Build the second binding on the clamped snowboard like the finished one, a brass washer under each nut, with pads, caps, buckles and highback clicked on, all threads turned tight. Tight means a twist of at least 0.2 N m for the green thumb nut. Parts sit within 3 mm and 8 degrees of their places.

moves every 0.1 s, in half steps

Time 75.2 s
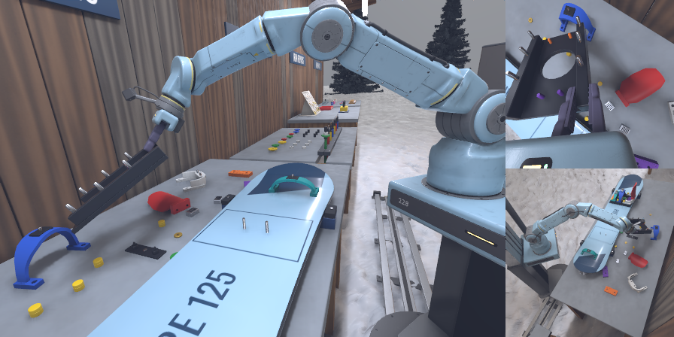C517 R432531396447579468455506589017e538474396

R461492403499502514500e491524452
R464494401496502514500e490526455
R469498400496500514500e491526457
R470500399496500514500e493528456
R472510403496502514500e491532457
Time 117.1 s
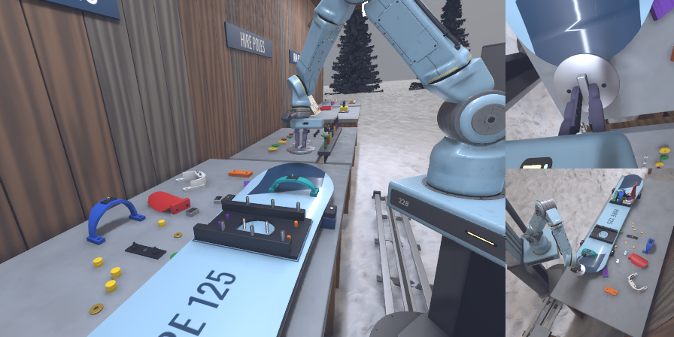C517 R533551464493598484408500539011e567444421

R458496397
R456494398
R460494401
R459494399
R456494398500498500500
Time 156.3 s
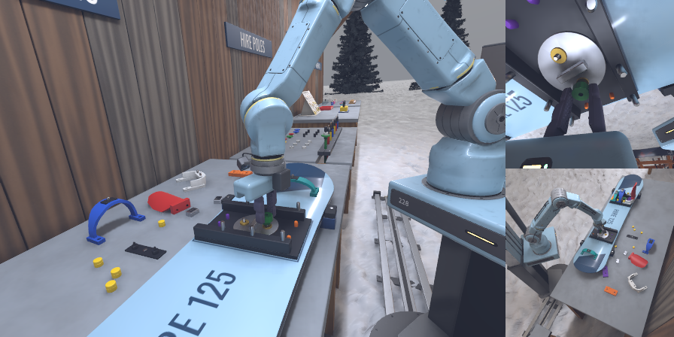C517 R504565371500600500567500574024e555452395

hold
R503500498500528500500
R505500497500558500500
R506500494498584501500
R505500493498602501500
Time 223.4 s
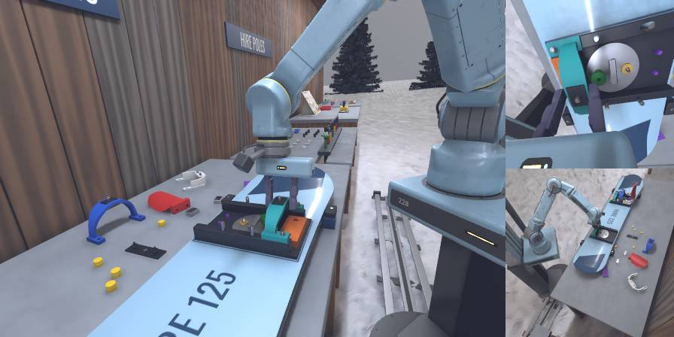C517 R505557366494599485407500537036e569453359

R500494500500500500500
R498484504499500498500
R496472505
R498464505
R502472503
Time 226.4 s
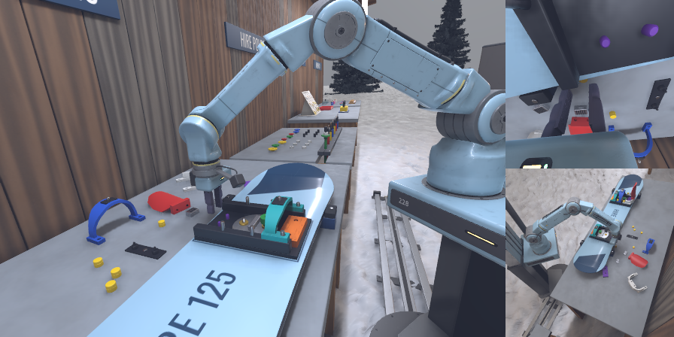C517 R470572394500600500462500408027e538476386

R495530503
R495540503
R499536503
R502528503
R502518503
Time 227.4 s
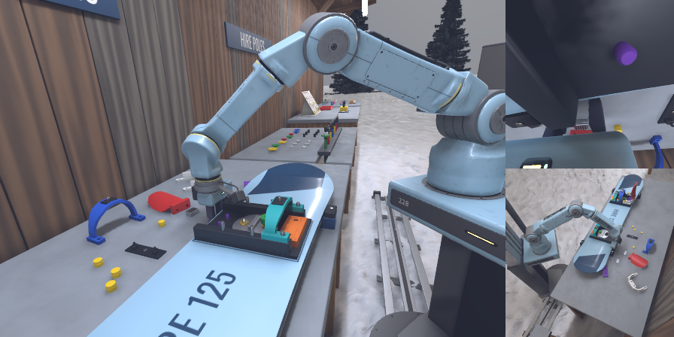C517 R469582395500600501462501408021e535482386

hold
hold
hold
hold
hold
hold
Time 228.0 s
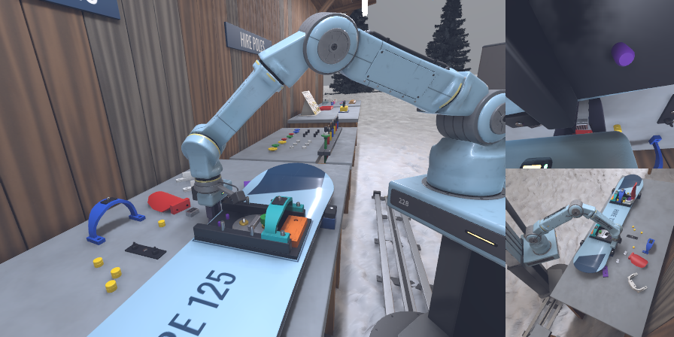C517 R469582395500600501462501408015e535482386

R500472500
R502442499
R504422495
R510420490499502498500
R519420477499504498500
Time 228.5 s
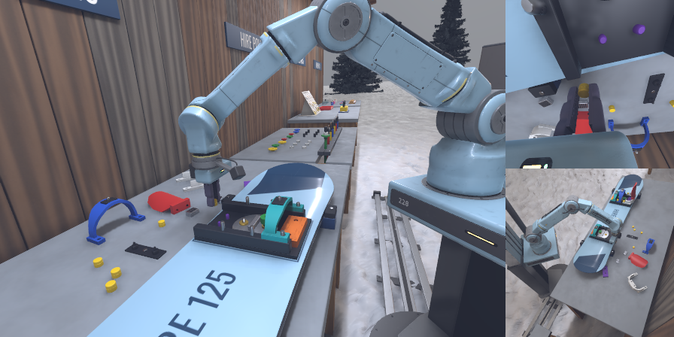C517 R471565393500600501460501408015e540473386

R530426464500506500500
R545440445500508500500
R557452431500510500500e555448451
R564466422500512500500
R565476420500512500500
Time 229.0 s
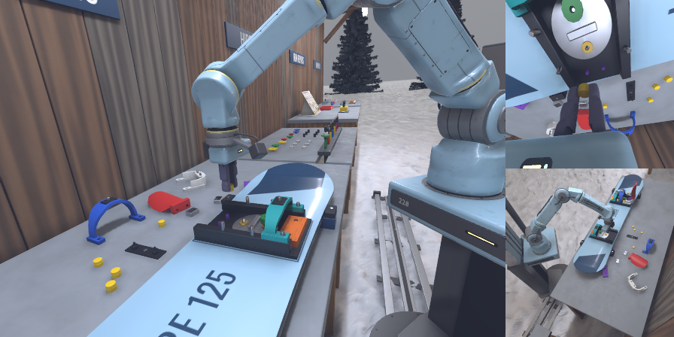C517 R485551376499600501452500412015e554459375

R565482420500512500500
R566482421502512499500
R566484421501510497500
R566486421499510498500
R557506431500510500500
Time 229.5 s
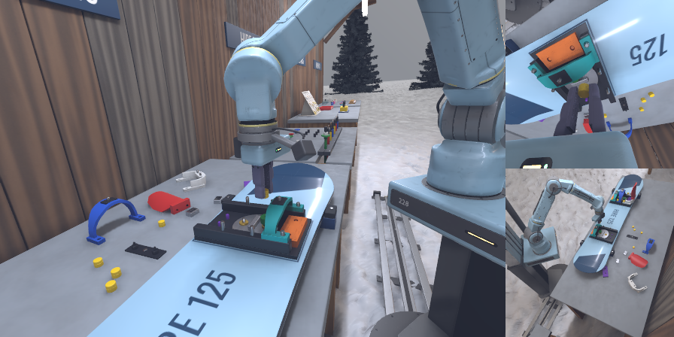C517 R502547355500600501443501418015e569450364

R548526443500510500500
R529544465
R513548486
R502532496
hold
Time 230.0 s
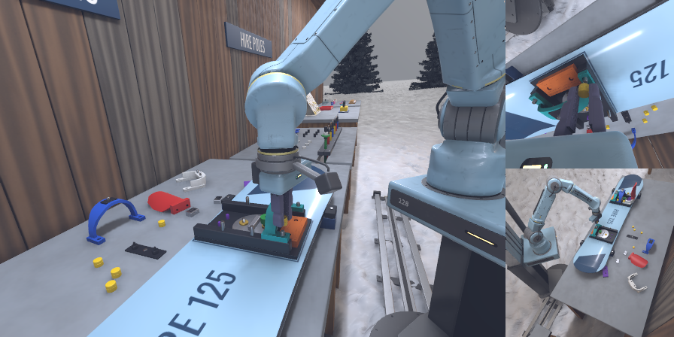C517 R508556348500600501440501420015e571453358

hold
hold
R498510501501500502500
R499518498
R499518498
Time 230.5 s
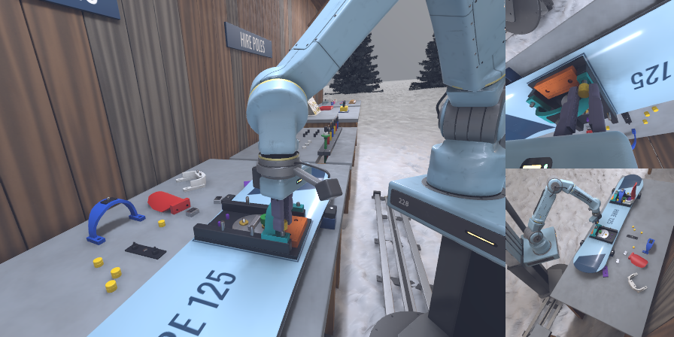C517 R508558348499600501441501420015e570453357

R500514500
R500512500
R500514500
R500510500
hold
hold
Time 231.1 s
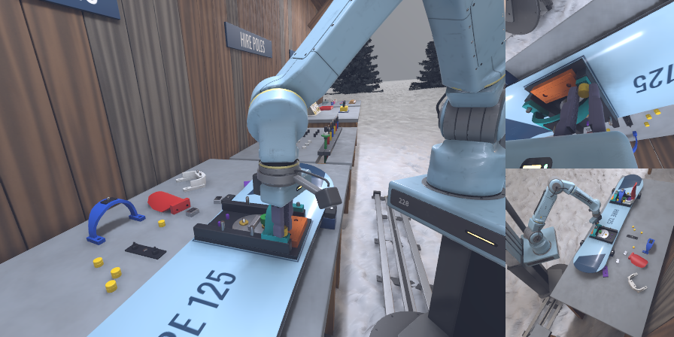C517 R508561348499600501440501420015e569455357

R500508500
R500514500
R500518500
R500522500
R500522500
R500520500500500500500
R500514500
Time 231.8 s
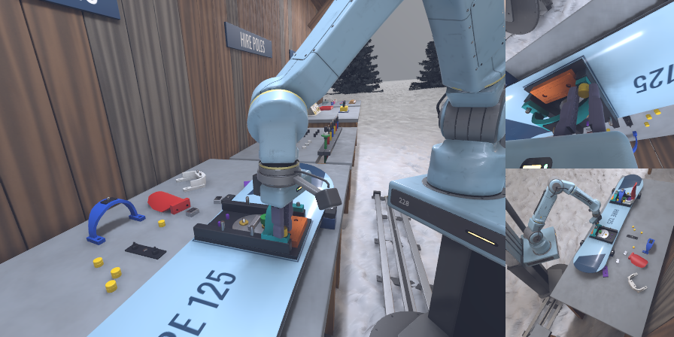C517 R508561348499600501440500420015e568455356

R500506500
R500500500
R500494500
R500492500
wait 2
R500492500500500500510
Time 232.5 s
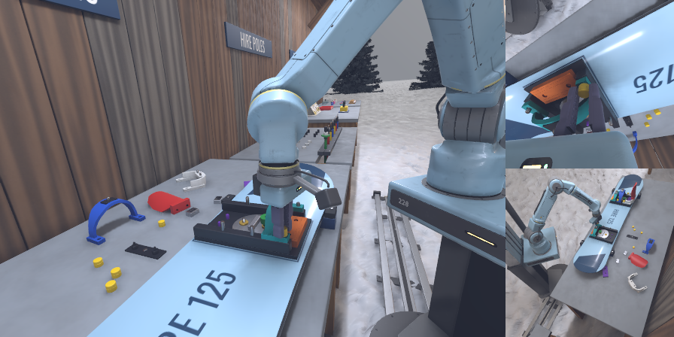C517 R507561348499600501440500420015e569455357

R500492500500500500507
hold
hold
R500496500
R499486498
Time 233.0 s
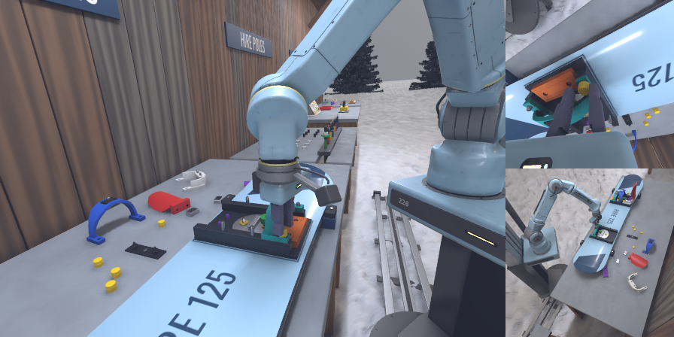C517 R507560348499600501440500420022e569454357

R498482497
hold
R498498501
hold
hold
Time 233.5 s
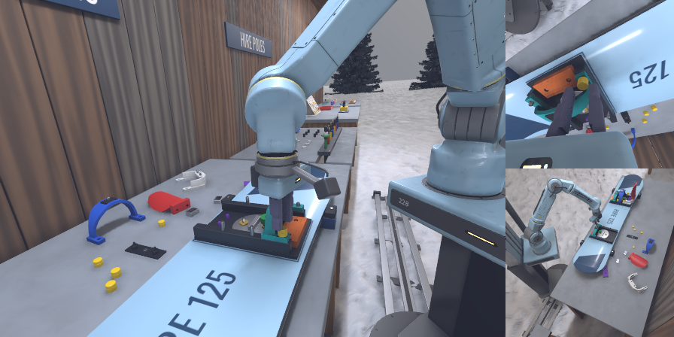C517 R507557348499600501440500420022e570453357

R497472499500502500500
R493444499500506500504
R478432501498516504500
R459440500494530506500
R436460500489544509500
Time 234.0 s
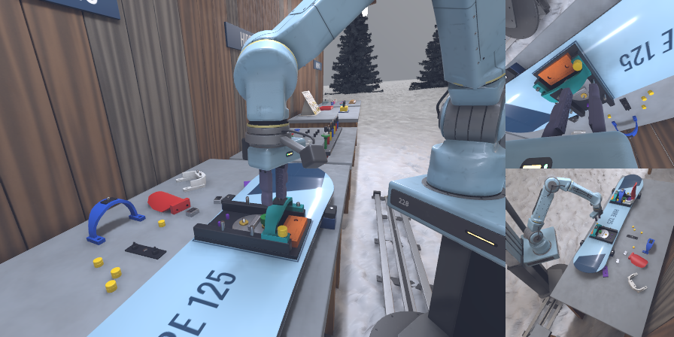C517 R502545348496600500431497428026e573450359

R421484499485554511500
R415508500484560509500
R412520499483562510500
R413526501480560509500
R411528502479560507500
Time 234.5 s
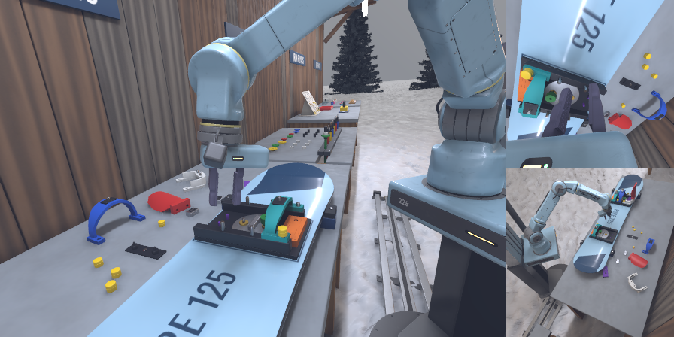C517 R480546347485598490405483476026e562461357

R413528501478560506500
R412528499475560505500
R413526501474558503500
R411526502472558504500
R413526501471556502500
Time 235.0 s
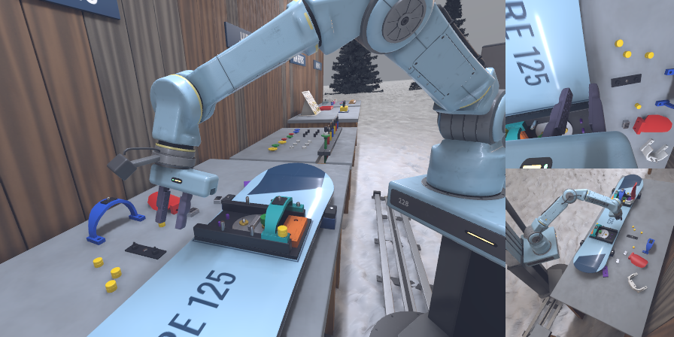C517 R456553347473594480408481533026e548478359

R411528502469556502500
R414534503469554499500
R416542502469554499500
R432554502475542500500
R456560500482526501500
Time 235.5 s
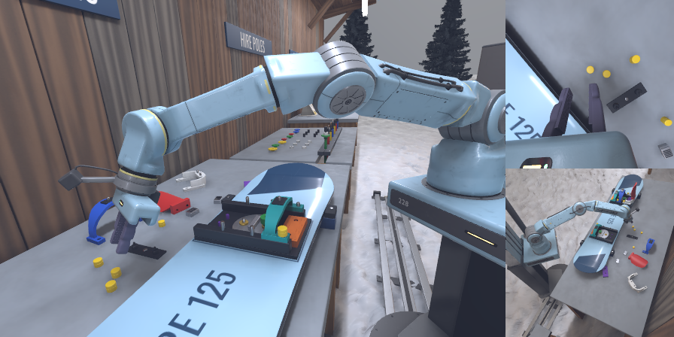C517 R435564347463588472434496575026e534502367

R477558499489514501500
R487554501494506501500
R496530500498502501500
hold
hold
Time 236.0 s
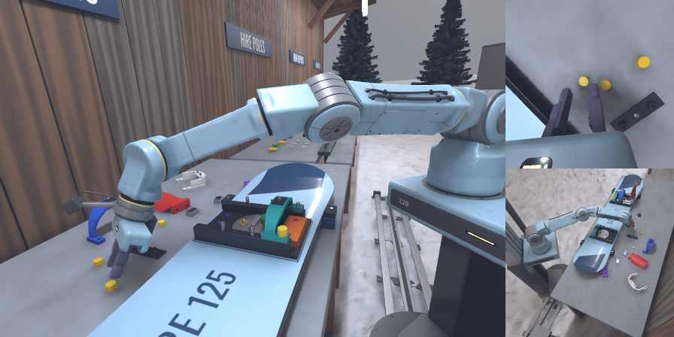C517 R432574347461587470440500580026e531511369

R494518494
R488536491
R487538489
R491524489
R495512491
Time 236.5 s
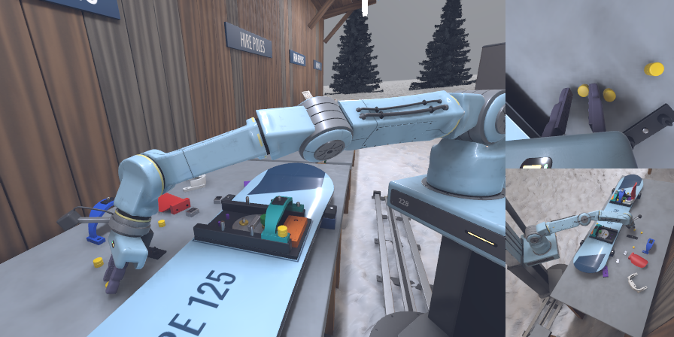C517 R430581344461587470440500580026e529522373

R497504499
hold
R502498499499500503482
R500500500
R500500500500500500500
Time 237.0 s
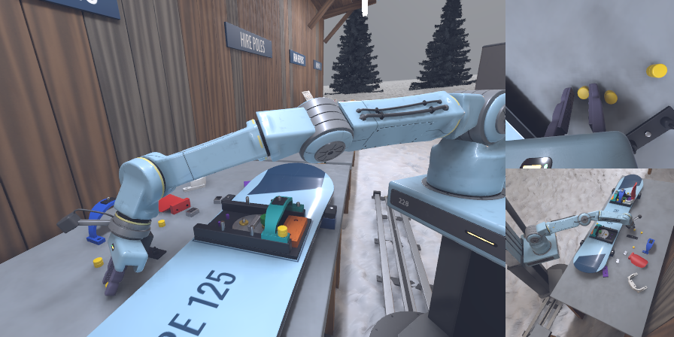C517 R430581344460586470440500580019e530522372

hold
hold
hold
hold
hold
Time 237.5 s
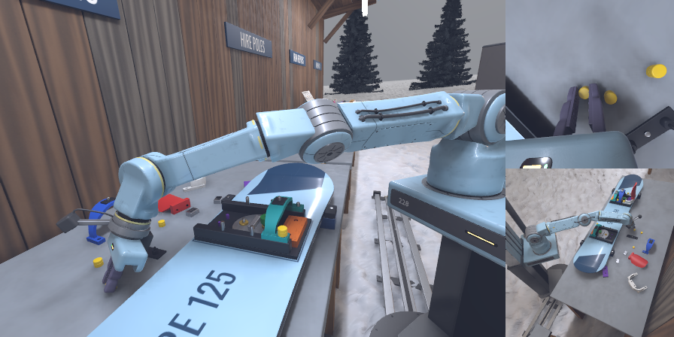C517 R430581344460586470440500580015e529522373

R504470500502496499500
R511438503506492499500
R529422507513478499500
R546428513522464499500
R563444517529452498500e531410462
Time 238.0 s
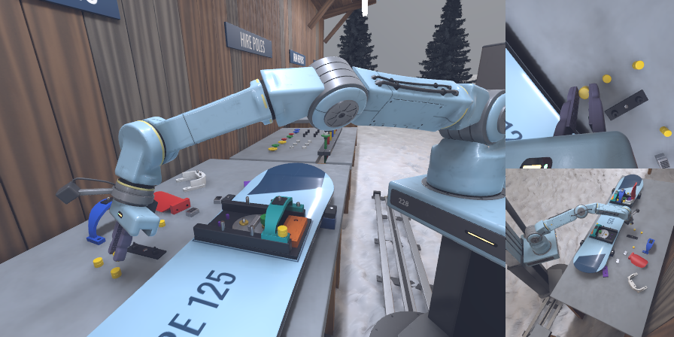C517 R437565347466590473425491565015e533505368

R572460521532442496500
R576474524533438493500
R576480524530436492500
R575484522526436490500
R576482524524434489500
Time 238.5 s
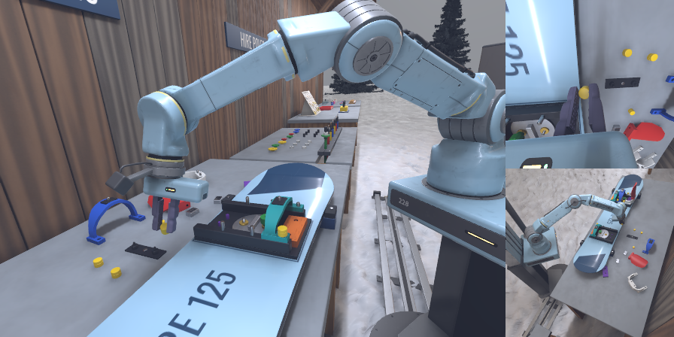C517 R456558353484597483402486510015e542486362

R576482524521432488500
R576482524520432486500
R574484525517432486500
R576482524514432485500
R574482525511432482500
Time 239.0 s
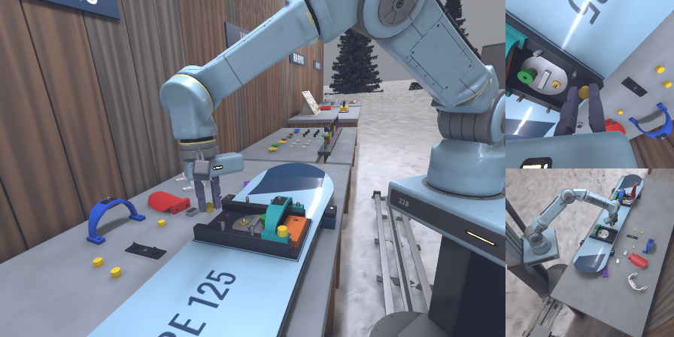C517 R476553360504600494414500449015e549471364

R573482523510432481500
R574480525507432480500
R574480525504434479500
R575480526501432477500
R572480526498434476500
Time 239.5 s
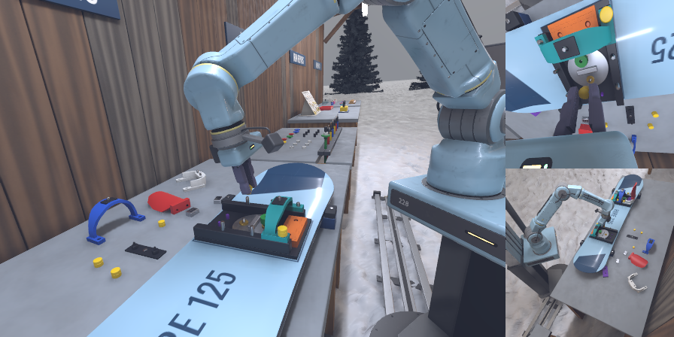C517 R496548367523597505462514409015e556460368

R574480525495434475500
R573480523494436473500
R571484524490436471500e520474514
R569490525488438470500e515480514
R566512522489446472500e506488515
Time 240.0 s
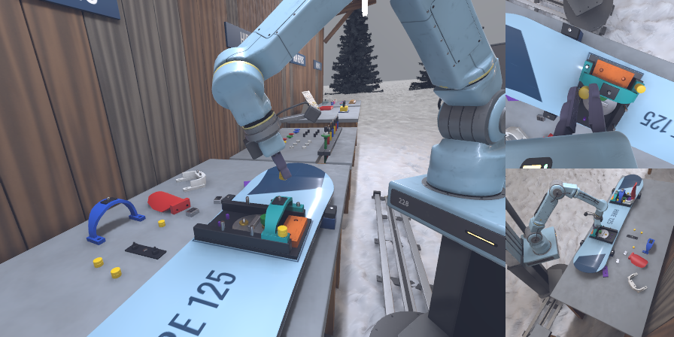C517 R516544373541590516522507403015e562452374

R554532518489456476500
R531548510494474485500
R514552504496488493500
R505534502499496498500
R501512502
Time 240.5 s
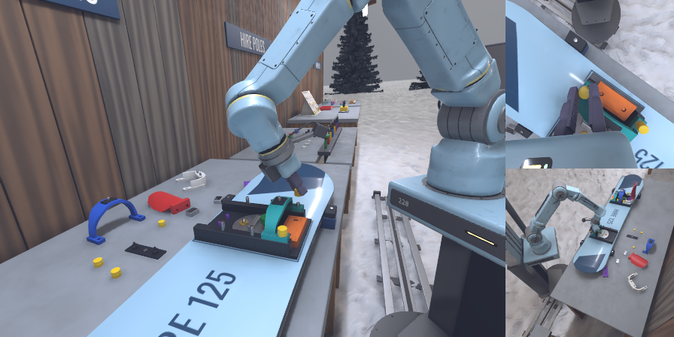C517 R522554376547586520539500408015e558454374

hold
hold
R498502501
R499506503498500501500
R499518503
R500528500
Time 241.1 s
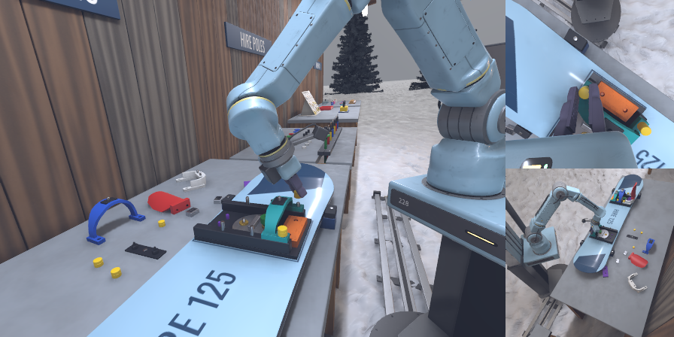C517 R522556376546587519539499408015e558455374

R500528500
R500522500
R500512500
hold
hold
R501512502
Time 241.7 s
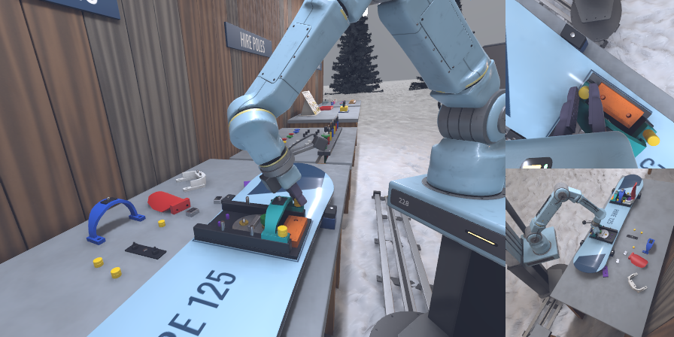C517 R522560376546587520539500408015e556457374

R503518501
R504522502
R504526502499500498500
R504526502
hold
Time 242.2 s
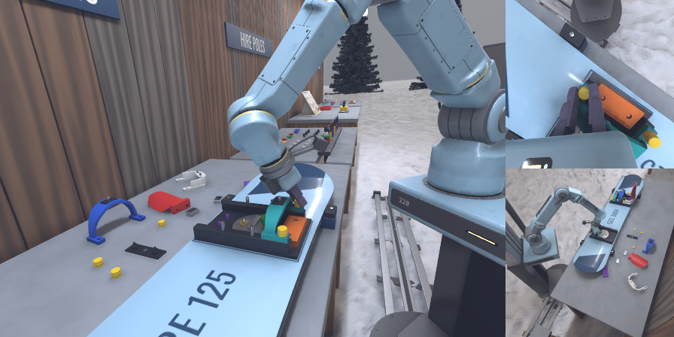C517 R522561376546587520539500408016e555458373

R504516502
R501506502
R501498502
R498490501
R498488501
hold
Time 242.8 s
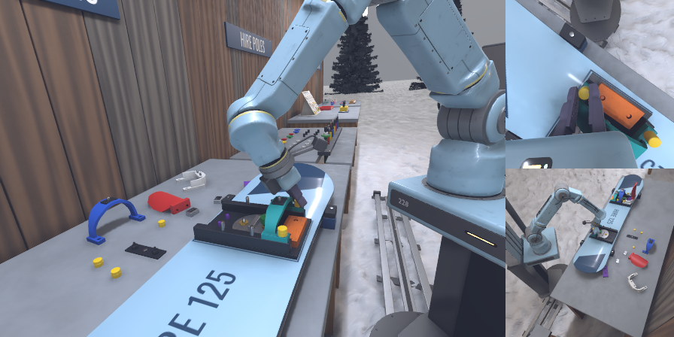C517 R522561376547586519539499408015e556458374

hold
R498488501500500500510
R498488501500500500507
hold
hold
